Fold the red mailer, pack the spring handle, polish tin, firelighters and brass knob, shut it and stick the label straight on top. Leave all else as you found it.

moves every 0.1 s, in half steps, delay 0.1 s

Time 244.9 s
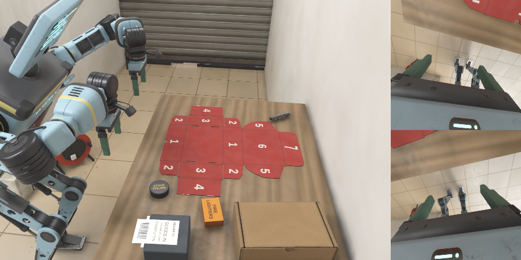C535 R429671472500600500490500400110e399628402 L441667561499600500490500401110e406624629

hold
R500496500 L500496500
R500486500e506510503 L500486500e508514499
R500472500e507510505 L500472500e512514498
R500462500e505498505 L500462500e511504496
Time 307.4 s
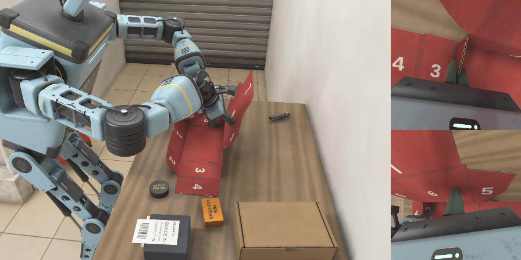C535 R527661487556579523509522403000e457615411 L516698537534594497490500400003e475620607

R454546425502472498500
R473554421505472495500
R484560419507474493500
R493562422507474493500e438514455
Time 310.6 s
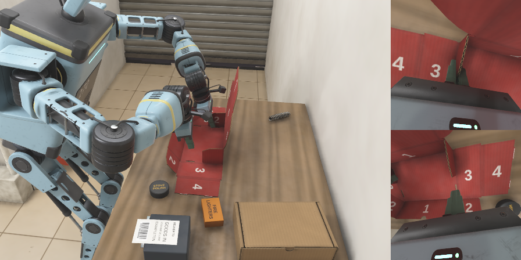C535 R492679478520597512496513401000e451620404 L516698537534594497490500400003e475620608

R412492467503506510500e452490453
R410504481e459494462
R423524489500500502500e468508473
R443544490498500498500
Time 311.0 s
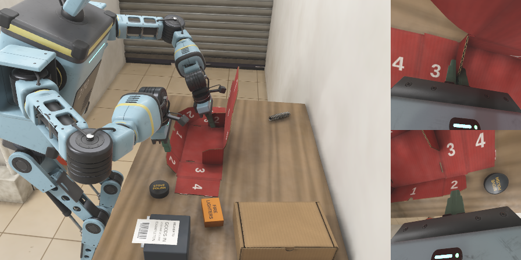C535 R472678472516598512492514401000e440618393 L516698537534594497490500400003e475620607

R481566491499500494500
R519576493499500492500
R551548485
R571510482
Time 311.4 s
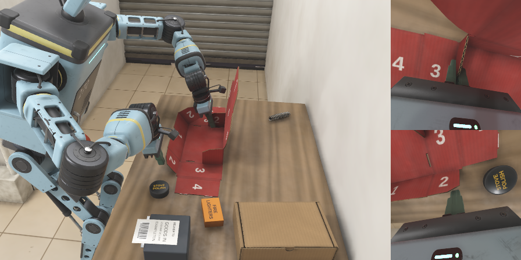C535 R470691470520597511492513401000e436625391 L516698537534594497490500400003e475620608

R578488495503500507500e526480516
R577482513504500513500
R569484540507498519500
R555488555509498522500
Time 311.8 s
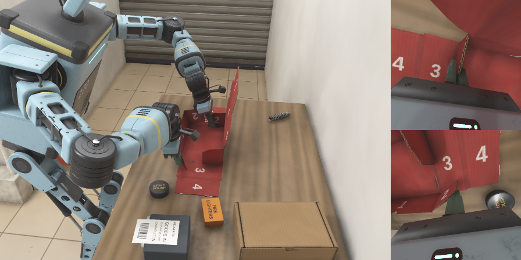C535 R485688470514598514491515402000e441623394 L516699537534594497490500400003e475620608

R531494539506498515500
R512500514
R506502501
hold
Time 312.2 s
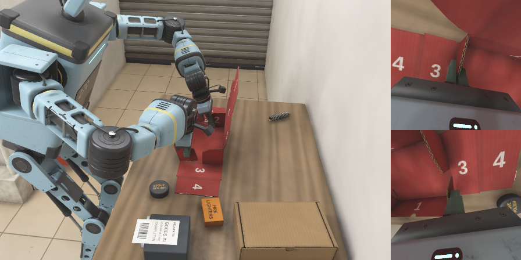C535 R490687477505598517491517402000e449623402 L516698537534594497490500400003e475620608

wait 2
R506504499
R508506499
R508506499
hold
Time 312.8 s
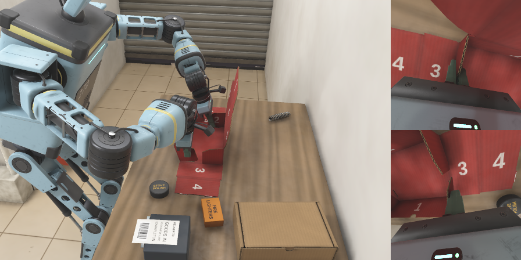C535 R491687477506598517491518402000e449623402 L516698537534594497490500400003e475620608

hold
R511508536509500509500
R514516571518500515500
R501526575517498509500e521524535
R485530560514500498500e505522519
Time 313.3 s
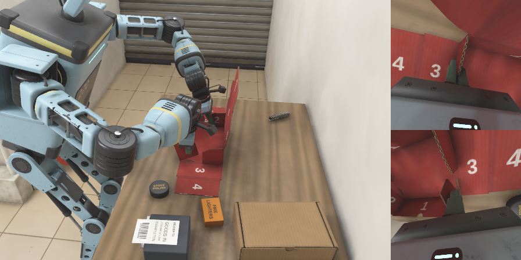C535 R492688484500597524490523403000e452626407 L516699537534594497490500400003e475620608

R475530545511502496500e497522508
R475526533508500499500
R485518518504500501500
R500506502
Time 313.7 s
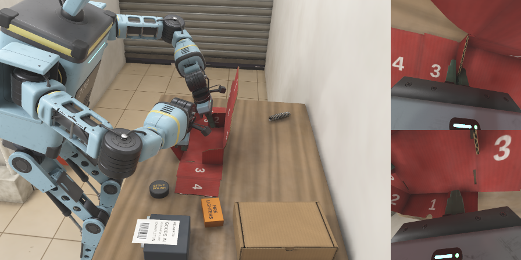C535 R487694495501595532490532406000e452631410 L516698537534594497490500400003e475620607

R518488472495500503500
R536472445487498506500
R539468429484500502500
R529476425484500496500
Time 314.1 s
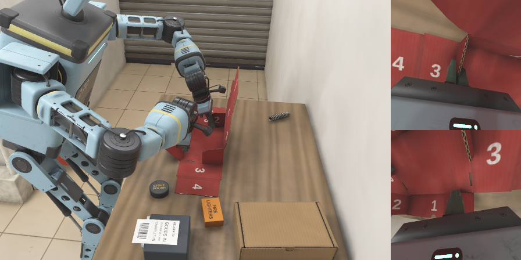C535 R489691490500596528490527404000e452628408 L516699537534594497490500400003e475620607

R524486431484502486500
R523490443483502477500
R522480459482502473500e489472480
R526464477482504471500
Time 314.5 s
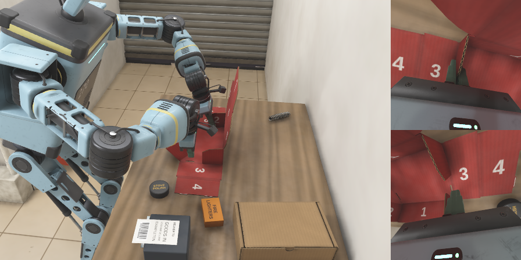C535 R494686475510598516491517402000e448623402 L516699537534594497490500400003e475620607

R525456494482504471500
R521456505482504471540
R516472527484502473540
R508492544487502476540
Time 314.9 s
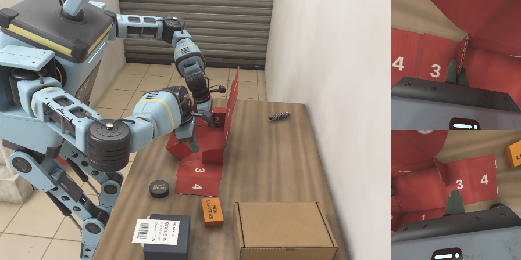C535 R498677473533594502491505401000e450617402 L516698537534594497490500400003e475620607

R505502533492502485540
R504504513497500495534
hold
hold
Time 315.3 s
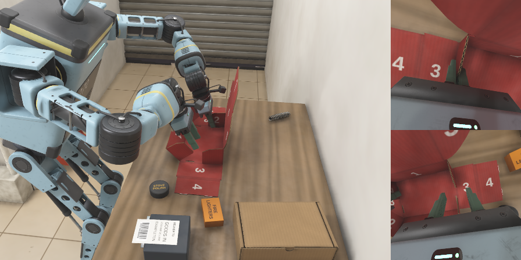C535 R499675479544590495490500400055e454618408 L516698537534594497490500400003e475620607

hold
hold
R488544500500502498500e500518502
R471586504499504494500e497544504
R469598506499504492500e495558509
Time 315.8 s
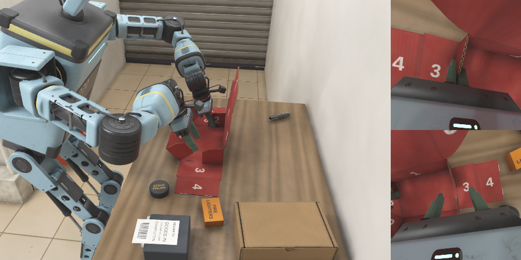C535 R498679479545589495490500401060e454619408 L516699537534594497490500400003e475620607

R481586505499502492500e494552511
R508556503
R534524501
R547508499
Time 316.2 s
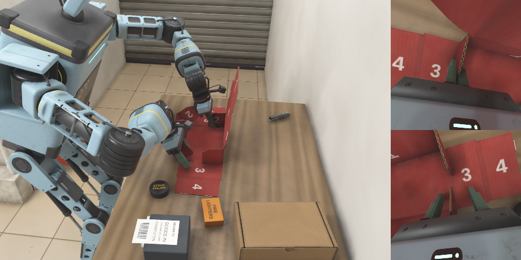C535 R493696480549587494488500401060e453629410 L516699537534594497490500400003e475620608

R549508497
R547510495500502500500 L502540500
R543514496
R541516496e508498511
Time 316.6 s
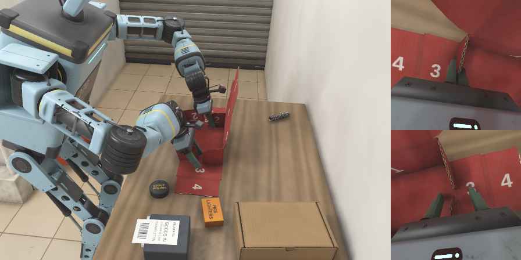C535 R502696480549587494488500401060e455629412 L516699537534594497490500400003e475620607

R539516498
R527512498
hold
R508510497500500500460
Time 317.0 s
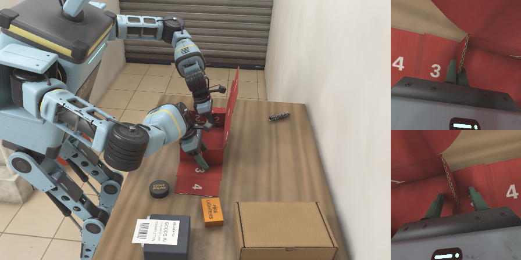C535 R508697480549587494488500401060e456628414 L516699537534594497490500400003e475620607

R508508497500500500460
R508508497498500500460
R508508497498500498460
hold
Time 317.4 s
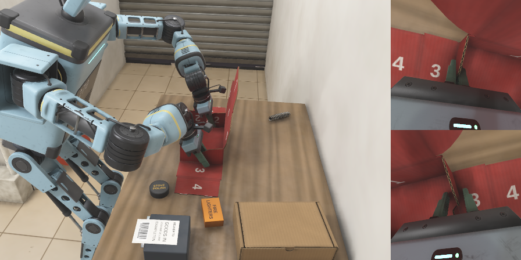C535 R509697480549587494488500401026e456628414 L516699537534594497490500400003e475620607

hold
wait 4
R507514497
R507520497
R507524497
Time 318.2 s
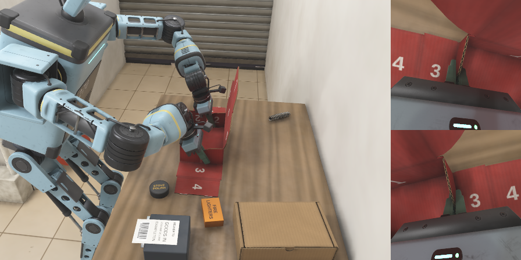C535 R509697480549587494488500401003e456628414 L516699537534594497490500400003e475620607

R505528495
R505530495
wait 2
R505532495 L504518501500500502523
L502528500
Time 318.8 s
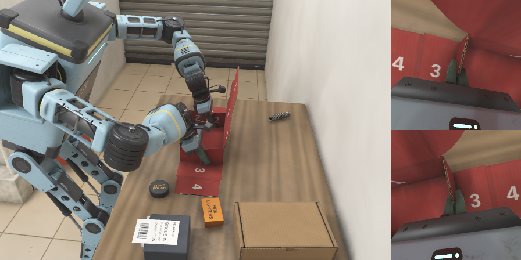C535 R509697480550586494488500401003e456629414 L516699537534594497490500400003e475620607

R505532495 L502518500499502504500
L503500508
L504482511
R505530495 L506458503
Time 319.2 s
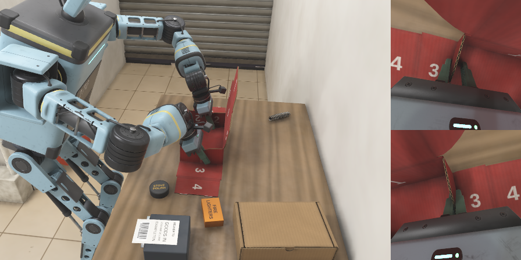C535 R509697480550587494488500401003e456629414 L516698537533594496489500401026e475620608

L504436499e501458508
L504422503e498450512
L503430523501500508500
L501452547502500516500
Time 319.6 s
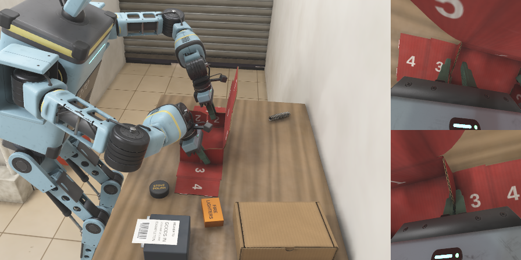C535 R509697480550587494488500401003e456629414 L516684537533594496490500401026e474612610

L498480570503502523500
L495500586504504527475
L497518590506506527500e477500545
L501532587506508525500e481506536
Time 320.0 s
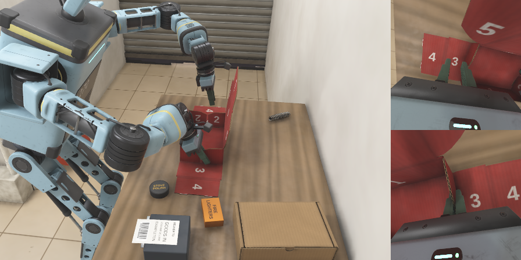C535 R509697480550587494488500401003e456629414 L515678552518598498488500401024e470609620

L504544583505512519500e481516532
R505530495500502502500 L505554579506514515500e482520528
L503560575506516513500e485522522
L506558572506514511500
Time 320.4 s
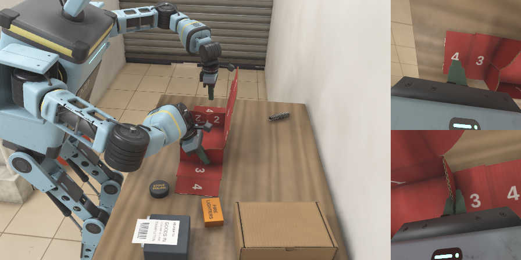C535 R509697480550587494488500401003e456629414 L515686571503600501479501402000e466611627

L506554553505510509500
L506546531503506505500
L504530513502504502500
hold
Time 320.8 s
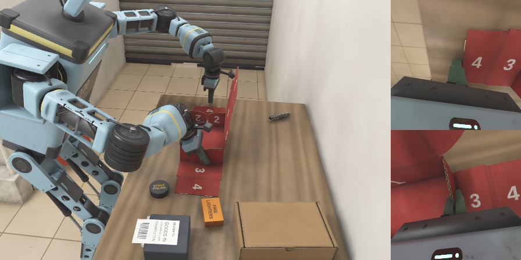C535 R509697480550587494488501401003e456629414 L515697582496600504471503404000e464616630

hold
hold
hold
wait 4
L505504497
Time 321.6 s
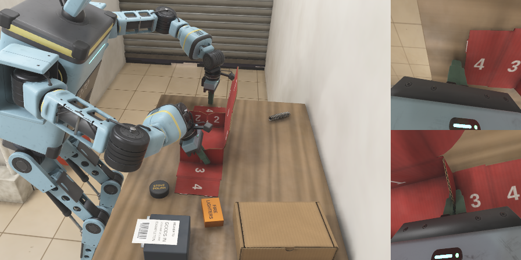C535 R509697480550587494488501401003e456629414 L515698583496600504471503404000e464617630

L505510497
L505514497500500500500
L505514497
L505514497500500498500
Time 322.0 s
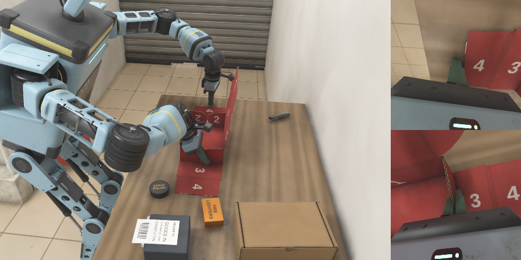C535 R509697480550587494488501401003e456629414 L515700582497600504471503404000e464617629

L503514496
L504502501500500502500
hold
hold
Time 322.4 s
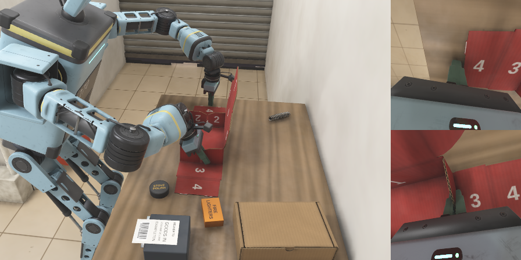C535 R509697480550587494488501401003e456629414 L515700582497600504471503404000e464618629

L502504498
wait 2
L504502499500500500500
L504502499500500498500
L505502497
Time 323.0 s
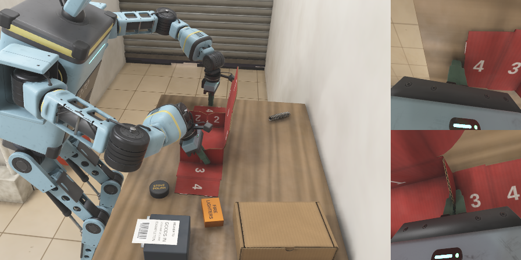C535 R509697480550587494488501401003e456629414 L515700582497600504471503404000e464618629

L503502494
L503502492
L503502492
L503504492
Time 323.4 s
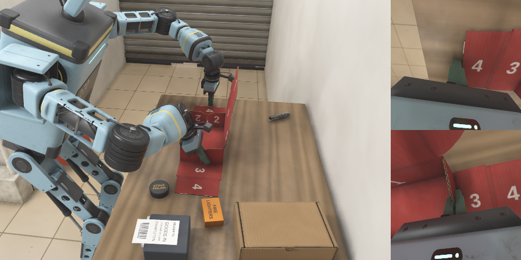C535 R509697480550587494488501401003e456629414 L515700581498600504471504404000e464618629

L503504492
L503504494
hold
hold
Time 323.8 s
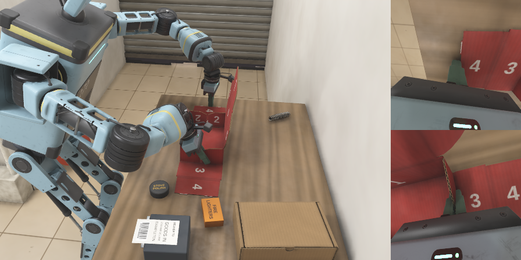C535 R509697480550587494488501401003e456629414 L515700580498600504471504404000e465618628

L503504496
L503506494500500498500
L503504494496500487500
L503504494491500476500
L503502494490502472500
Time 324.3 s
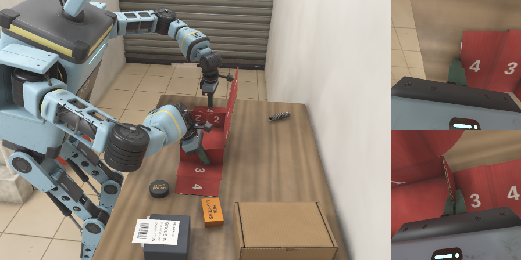C535 R509697480550587494488501401003e456629414 L515700580505600503471504404000e464618630

L503500494490502472500
L503500494490500472500
L503498494490500472500
L503498494490502472500e472502528
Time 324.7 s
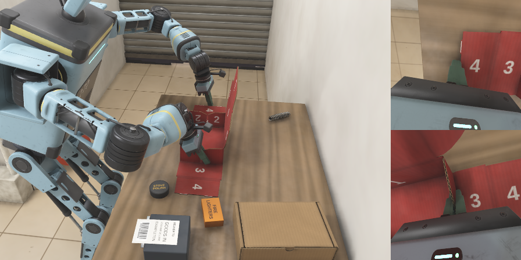C535 R509697480550587494488501401003e456629414 L515699580527596497472504404000e457618638

L503496494490500472500
L501498494494492483500
L499502494497484495500
L499502492498478502500
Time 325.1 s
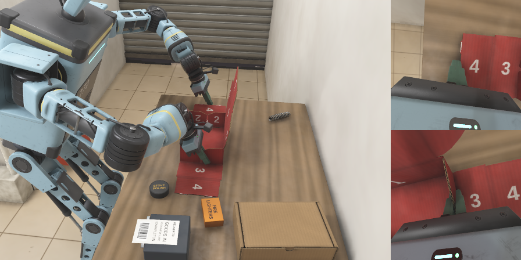C535 R509697480550587494488500401003e456629414 L515698580542590494477504403000e452619642

L499502494498478502500
L499502494498478500500
L499504496498478502500
L501504496498478502500
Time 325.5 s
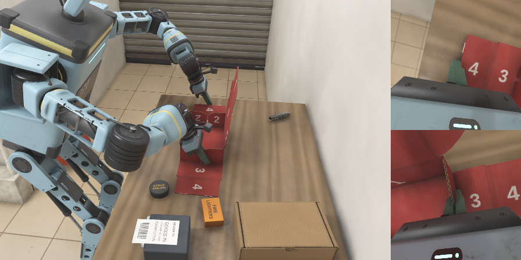C535 R509697480550587495488501401003e456629414 L515698580543590501495504400000e454621641

L501502496496480501500
L501498492483488504500e495496507
L501496490471496506500e478492523
L502492488471502506500e474494525
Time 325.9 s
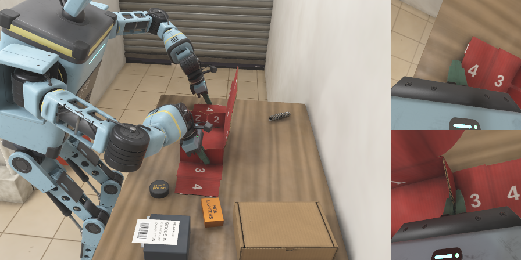C535 R509697480550587495488501401003e456629414 L514698580541591500507496400000e454621641

L502488488475504504500e479494519
L502490486479504503500
L502490486479504505500
L501484480473510508500
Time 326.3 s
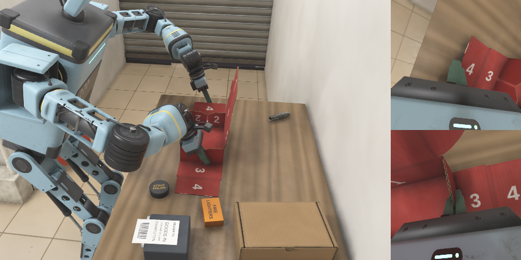C535 R509697480550587495488501401003e456629414 L514695578539591483505479402000e449620645

L500478470468516510500
L498476459470520512500
L497482449474522514500
L498496445480524515500
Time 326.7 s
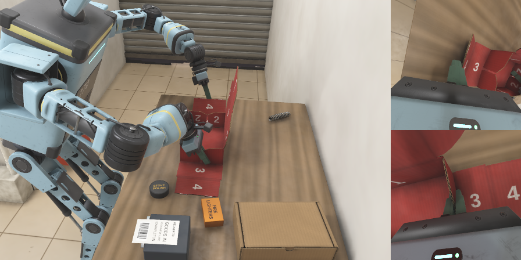C535 R509697480550587495488501401003e456629413 L513690573528587460497459409000e446619648

L499506449484522516500
L500514462487518516500
L500518472489512517540
L500518476486506512540
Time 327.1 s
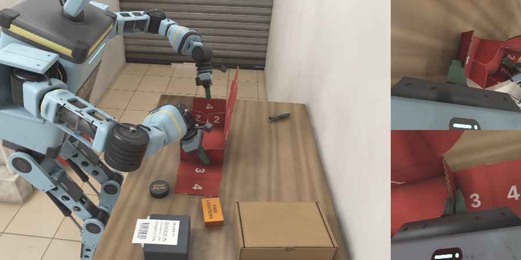C535 R509697480549587494488501401003e456629414 L513690564511584448489449415000e451622643

L503502478479502505540
L502492474475500502540
L501488466473500502529e498514498
L499486451475500504500
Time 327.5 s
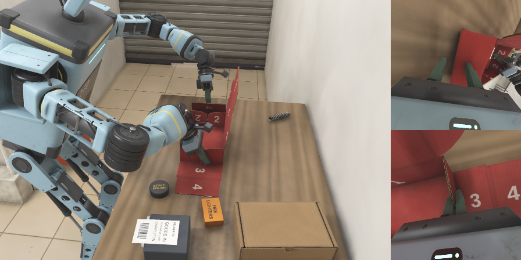C535 R509697480549587495488501401003e456629413 L512690559506576435490436424053e452626642

L497484441479500503500
L497482441496498499500
L496482445513496496500
L494486432523498495500
